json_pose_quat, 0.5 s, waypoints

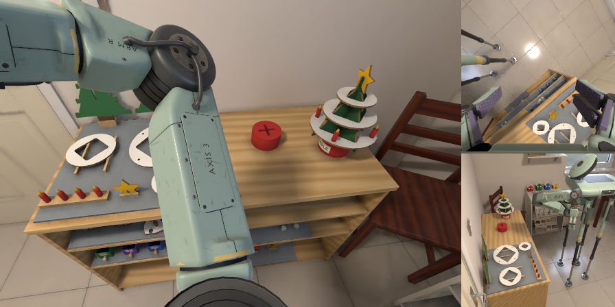R 320 355 354, -3 17 -99, 59 80 12, 120. Base. Head -3 46. Camera 236 -5 595, 70 -3 -72, -5 -100 0
{"arm": {"position": [0.320, 0.355, 0.354], "rotation": [0.039, -0.307, -0.948, -0.075], "gripper": 0.120}, "base": [0.000, 0.000, 0.000], "head": [-0.050, 0.799]}

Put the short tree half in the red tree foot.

{"arm": {"position": [0.320, 0.356, 0.353], "rotation": [0.039, -0.307, -0.948, -0.074]}, "base": [0.041, 0.096, 0.034]}
